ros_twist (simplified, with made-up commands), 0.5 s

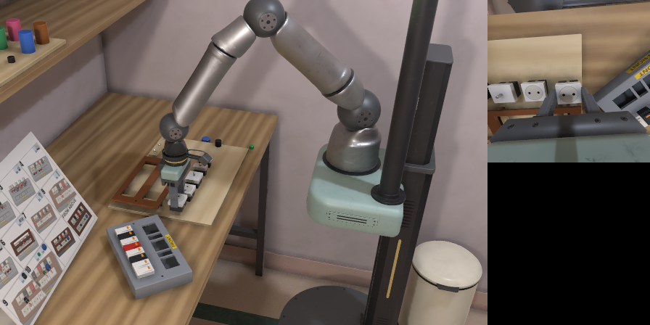R 495 205 59, 0 -1 -100, -2 100 -1, 46. Base. Camera 23 1431 996, 19 -83 -53, -97 -24 2

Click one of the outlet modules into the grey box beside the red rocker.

twist: {linear: {x: -0.017, y: 0.199, z: 0.062}, angular: {x: 0.01, y: 0.00, z: 0.79}}
gripper: {position: 0.036}
cmd_vel: {linear: {x: 0.000, y: 0.000}, angular: {z: 0.000}}
